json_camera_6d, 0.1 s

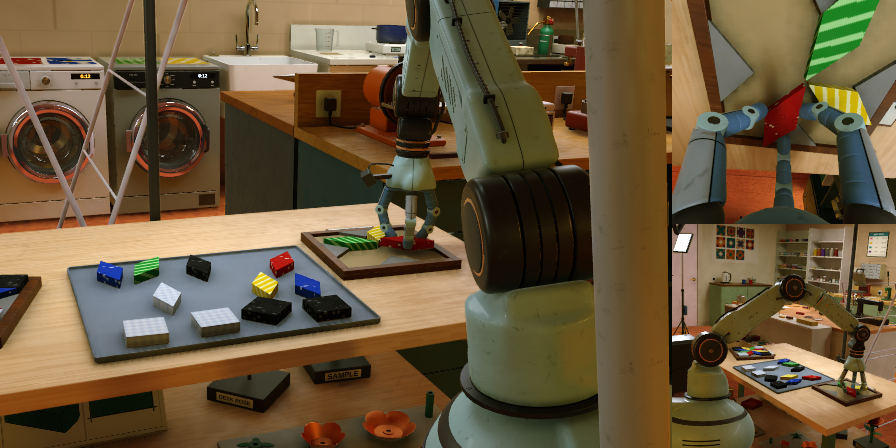R 128 22 1439, -4 96 28, 2 -28 96, 41, tips 0 -30 147, 24 13 147, -25 14 146. Base. Camera 1314, 4 -96 -29
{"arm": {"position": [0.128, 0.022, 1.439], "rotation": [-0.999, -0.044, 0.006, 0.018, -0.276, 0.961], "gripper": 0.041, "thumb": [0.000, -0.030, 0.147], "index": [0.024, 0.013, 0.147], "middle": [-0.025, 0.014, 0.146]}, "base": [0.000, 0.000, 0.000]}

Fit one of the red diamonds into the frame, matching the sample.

{"arm": {"position": [0.128, 0.025, 1.441], "rotation": [-0.999, -0.044, 0.006, 0.018, -0.276, 0.961], "gripper": 0.026, "thumb": [0.000, -0.023, 0.144], "index": [0.019, 0.008, 0.145], "middle": [-0.022, 0.009, 0.145]}, "base": [0.000, 0.000, 0.000]}
